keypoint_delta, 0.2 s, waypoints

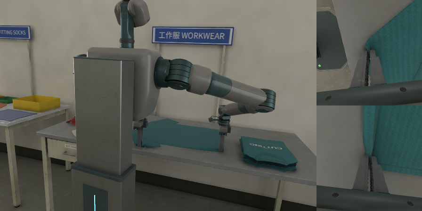R 429 560 1297, 0 100 0, 29 0 96, 5. L -95 560 1323, 0 100 0, 29 0 96, 5. Base. Camera 1375, 1 22 98, 100 -5 0

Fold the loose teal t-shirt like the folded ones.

R498495495499501495501501503 L499495496500500503497499495
